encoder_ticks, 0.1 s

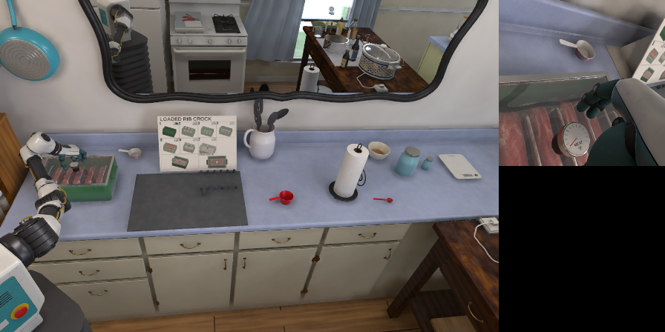R joints 49 31 54 -17 -96 71, 504 -609 158, -1 -1 -100, -12 -99 1, 70, tips 15 4 125, 24 89 125, 6 90 126, -10 41 64, -22 39 59. Torso joints 446. Base. Camera -808 27 1312, 36 -65 -66, -84 -54 7
2609,2397,2664,1858,952,2853,70,15,4,125,24,89,125,6,90,126,-10,41,64,-22,39,59,446,0,0,2048

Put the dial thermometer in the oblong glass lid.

2635,2402,2676,1851,923,2829,70,15,4,125,24,89,125,6,90,126,-10,41,66,-21,39,59,446,0,0,2048
